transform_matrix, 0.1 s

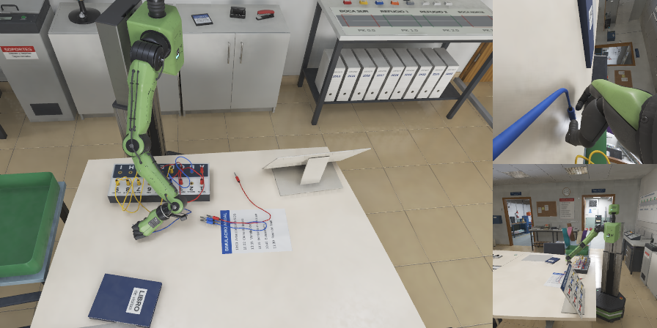R 130 -594 10, -75 14 -65, -19 -98 1, 12, tips 17 28 106, 17 66 107, 6 43 74, -10 40 66. Base. Camera 630 -1222 1358, -8 63 -77, 97 22 8
matrix: 0.636 -0.194 -0.747 0.130 -0.133 -0.981 0.142 -0.594 -0.760 0.009 -0.650 0.010; gripper: 0.012; thumb: 0.017 0.028 0.106; index: 0.017 0.066 0.107; middle: 0.006 0.043 0.074; ring: -0.010 0.040 0.066
base: 0.000 0.000 0.000

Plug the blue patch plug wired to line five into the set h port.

matrix: 0.651 -0.192 -0.734 0.132 -0.130 -0.981 0.142 -0.594 -0.748 0.003 -0.664 0.002; thumb: 0.017 0.027 0.106; middle: 0.007 0.043 0.073
